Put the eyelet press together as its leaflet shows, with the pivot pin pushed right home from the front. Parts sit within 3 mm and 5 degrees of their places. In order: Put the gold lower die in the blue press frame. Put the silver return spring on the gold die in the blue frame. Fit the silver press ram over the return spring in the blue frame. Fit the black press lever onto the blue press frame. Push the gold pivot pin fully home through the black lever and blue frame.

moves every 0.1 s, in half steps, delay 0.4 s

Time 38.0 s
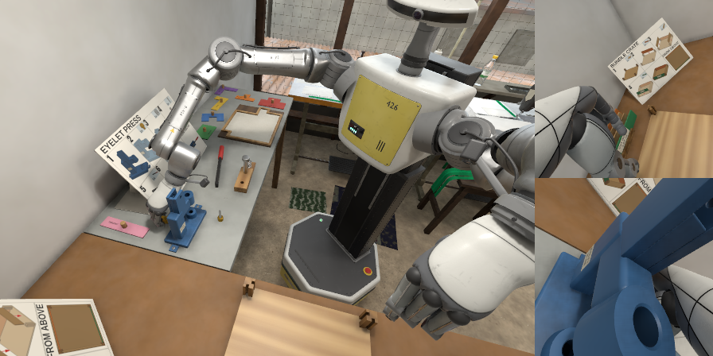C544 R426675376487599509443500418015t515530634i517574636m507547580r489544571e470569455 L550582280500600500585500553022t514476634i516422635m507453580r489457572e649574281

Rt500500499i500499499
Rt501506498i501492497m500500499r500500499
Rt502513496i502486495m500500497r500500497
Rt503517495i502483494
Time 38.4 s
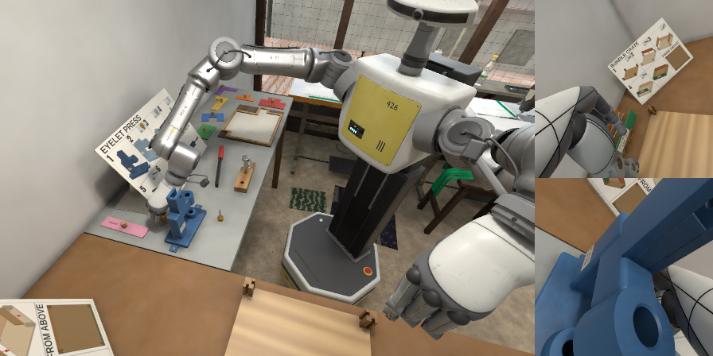C544 R426674376487599508443500418009t516533634i517570636m507547580r489544571e470569455 L550582280500600500585500552022t514476634i516422635m507453580r489457572e649574281

Ri502484495m500500497r500500497
Rm500500497r500500497
Rm500500497r500500497
Ri503484495m500500497r500500497
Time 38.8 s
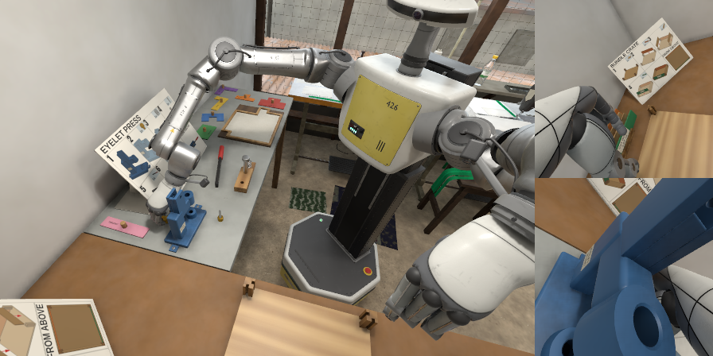C544 R426675376487599509443500418008t516533634i517568635m507547578r489544569e470569455 L550582280500600500585500552022t514476634i516422635m507453580r489457572e649574281

R503496503t501517495i503483495m500500497r500501497
R503480503t501517495m500500497r500501497
R504462505t501517495m500500497r500501497
R507446508500502500500t501517495m500500497
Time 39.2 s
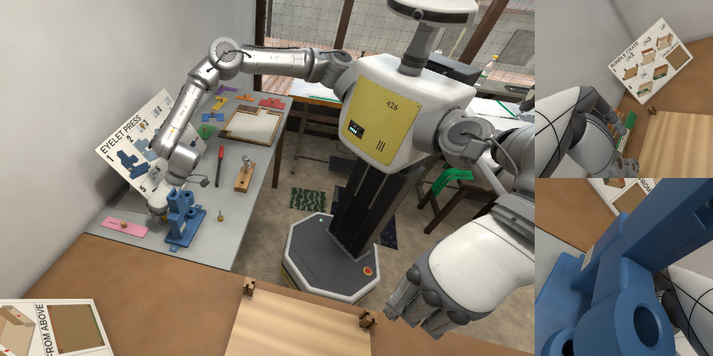C544 R426675376487599509443500418008t516534634i517568635m507547574r489544565e470569455 L550582280500600500585500552022t514476634i516422635m507453580r489457572e649574281

R512440517499506498500t501517495m500501497r500501498
R523444534497516497500t501517495
R536460551494524494500t501517495r499501499
R542478557493530492500t501517495
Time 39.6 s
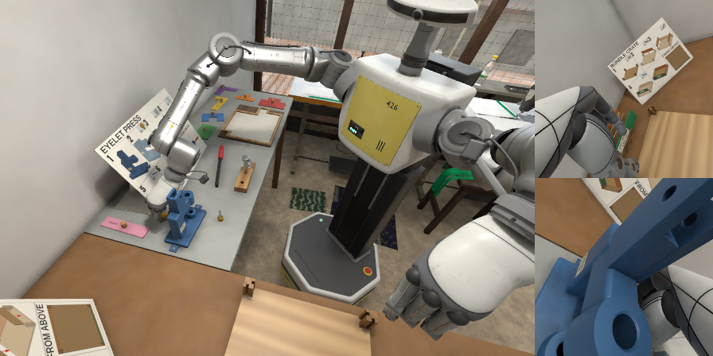C544 R427668376487599509443500418008t516533634i517567635m507547570r489545561e471564457 L550582280500600500585500552022t514476634i516422635m507453580r489457572e649574281

R542494557493534492500t501517495
R541500547494536494500t501517495
R540502539492536495500t502517495
R537502531492534495500t502517495
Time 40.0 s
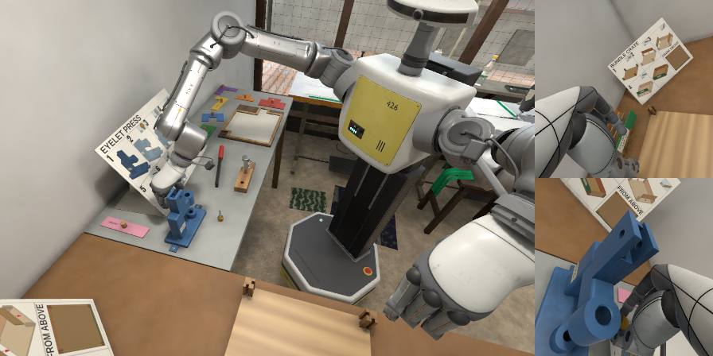C544 R433659385492599506431498428008t516533634i517567636m507548568r489546560e472552464 L550582280500600500585500552022t514476634i516422635m507453580r489457572e649574281

R534502528492534495500t502517495
R533500522490534497500t502517495
R533500520490534497500t502517495
R533500520490532497500t502517495i502484495
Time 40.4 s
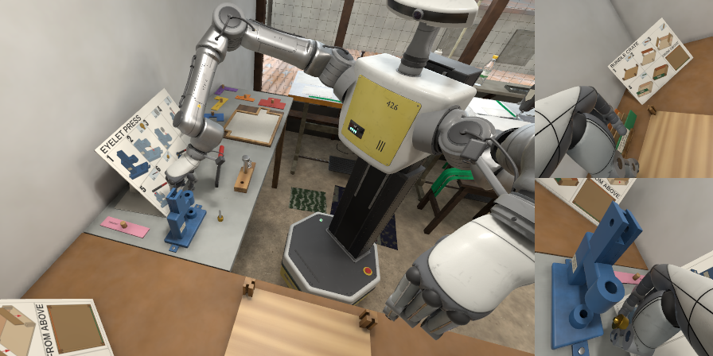C544 R441660393497600500415497448008t516533634i517567636m507548568r488546560e472551470 L550582280500600500585500552022t514476634i516422635m507453580r489457572e649574281

R532500518490532497500t502517495e498508494
R531502516491532499500t502517495
R531500514491530499500t501517495
R531500516490530497500t501517495
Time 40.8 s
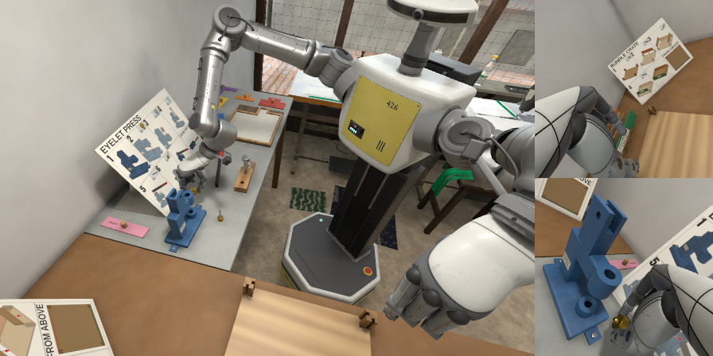C544 R447660396498600494405496468008t516534634i517567636m507548568r488546560e472552473 L550582280500600500585500552022t514476634i516422635m507453580r489457572e649574281

R530502517490532497500t501517495
R529504515490530497500t501517495
R528504513492528496500t501517495
R526508514493526498500t501517495
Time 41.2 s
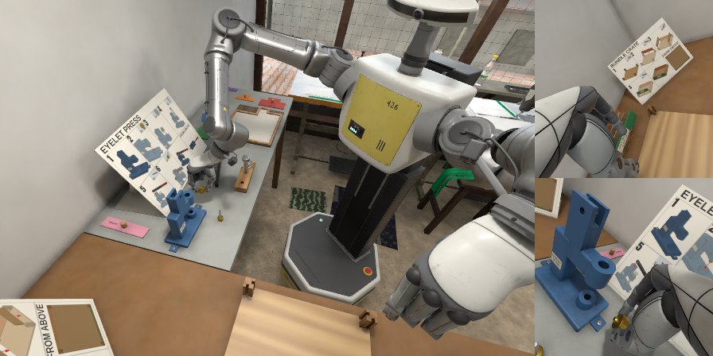C544 R454660400497599487400496493008t516534634i517568636m507548568r488546560e471554473 L550582280500600500585500552022t514476634i516422635m507453580r489457572e649573281

R524516513493524498500t501517494
R519530510495518498500t501517494
R514540508496512499500t501517495
R508544505498506501500t501516495
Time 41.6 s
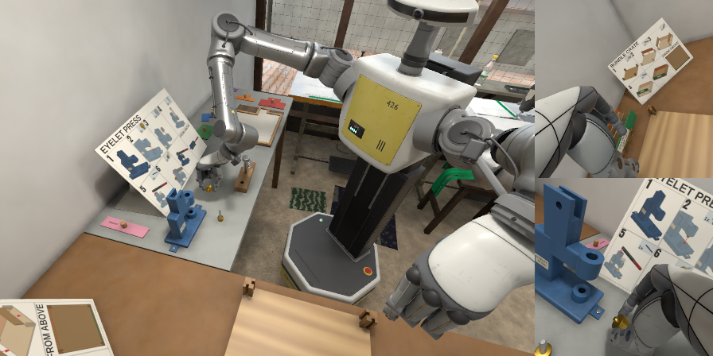C544 R459661402496598481401498512008t516534634i517568636m507548568r488546560e471556473 L550582280500600500585500552022t514476634i516422635m507453580r489457572e649573281

R503542503t501516495
R501532502t501517495
R501520504t501517495e500512487
R501506502t501517495
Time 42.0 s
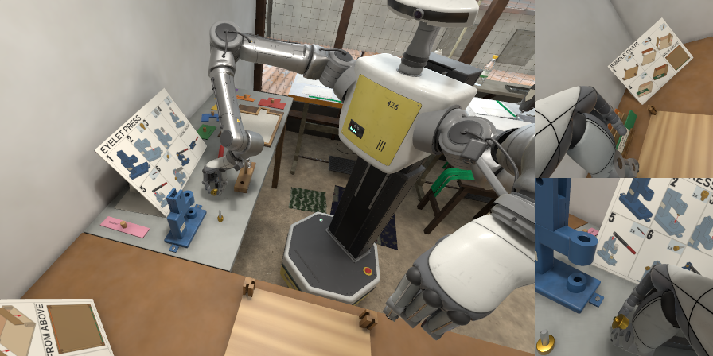C544 R462668403494597478403500524008t516534634i517568636m507548568r488546560e470562470 L550582280500600500585500552022t514476634i516422635m507453580r489457572e649573281

R501500502t501517495
Rt501517495
Rt501517494
Rt501517494
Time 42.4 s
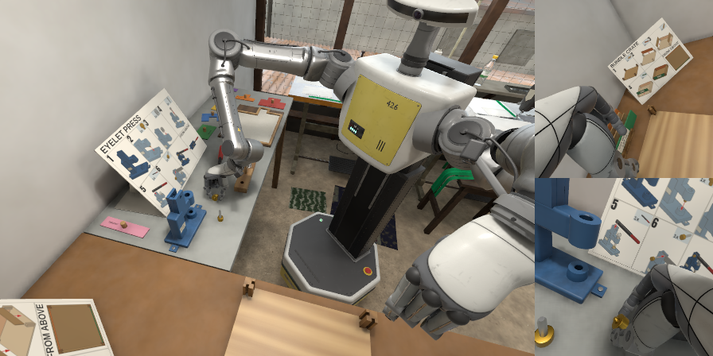C544 R462674403494597478403500524008t516534634i517568636m507548568r488546560e469567468 L550582281500600500585500552022t514476634i516422635m507453580r489457572e649574281

Rt501517494
Rt501508498i501491498
Rt500500501i500499500
Rt500499500i500501500
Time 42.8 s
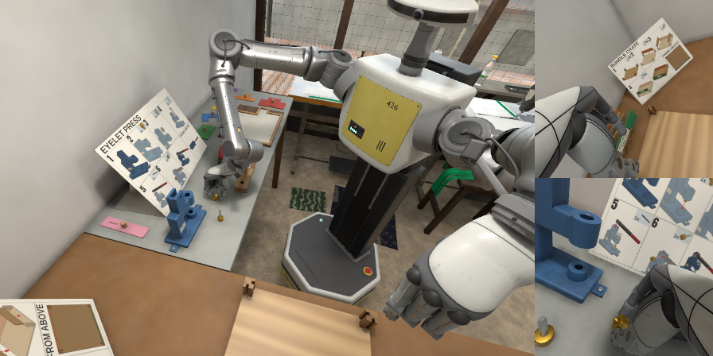C544 R462674403494597478403500524008t516534634i517568636m507548568r488546560e469567467 L550582280500600500585500553022t514476634i516422635m507453580r489457572e649574281

hold
Rt500500499
Rt500499500i500501500
Rt499495500i500505500m500500501r500500501
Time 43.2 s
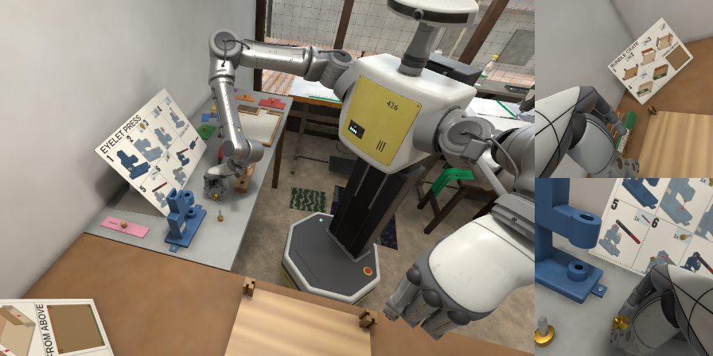C544 R462674403494597478403500524010t515532635i517569636m507548568r488546560e469567467 L550582280500600500585500552022t514476634i516422635m507453580r489457572e649574281

Rt499493500i500507499m500499505r500498505
Rt499495500i499504499m500499504r501497507
Rt500498500m500500507r501497507
R501498502502502499500m500500507r500499506
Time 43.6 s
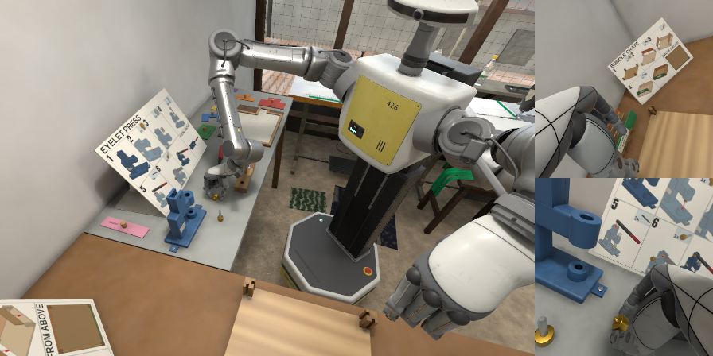C544 R462674403494597478403500524012t515531634i517571636m507548568r488546560e469567467 L550582280500600500585500552022t514476634i516422635m507453580r489457572e649574281

R500498500508500497500m500500502r500500504
R501498497515500495500m500500502
R501496497523500494500m500500502
R499496496530500494500r500500501
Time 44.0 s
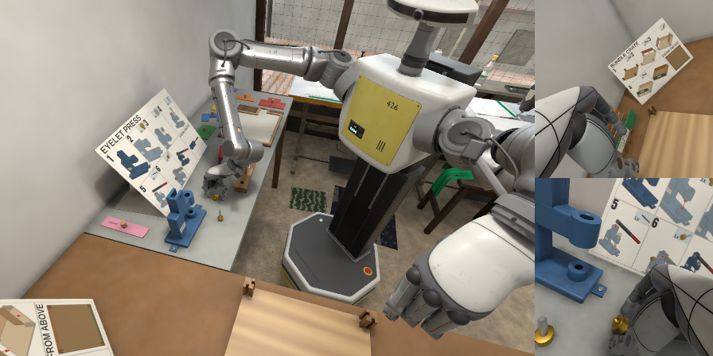C544 R462674403494598479403500525020t514526634i516576635m507547576r489543569e469567467 L550582280500600500585500552022t514476634i516422635m507453580r489457572e649574281

R498496494533498492500m500500502
R498498494535498491500
R499500496535498491500
R501500496533500492500
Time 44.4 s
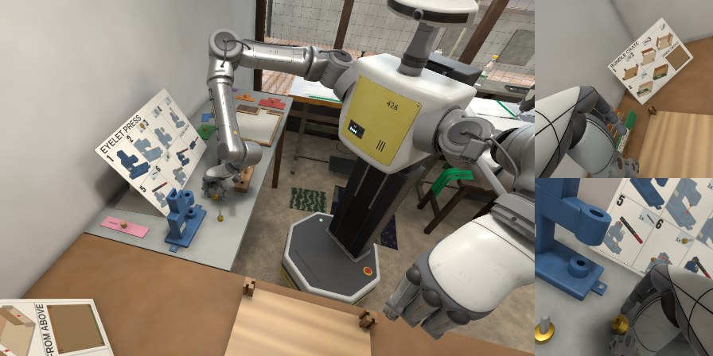C544 R462674403498600494403500525020t514526634i516576635m507547579r489543571e470566460 L550582280500600500585500553022t514476634i516422635m507453580r489457572e649574281

R501500496529500492500
R501500496523498494500
R499500498518498496500
R500498500510500498500
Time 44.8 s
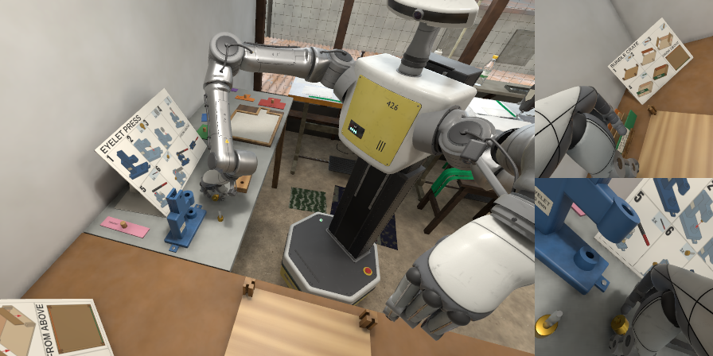C544 R462674403504599517403500523019t514526634i516576635m507547580r489543571e471566452 L550582280500600500585500553022t514476634i516422635m507453580r489457572e649574281

hold
hold
R499500504500500500500t500501500i500499500
R499502504t500504500i500496500
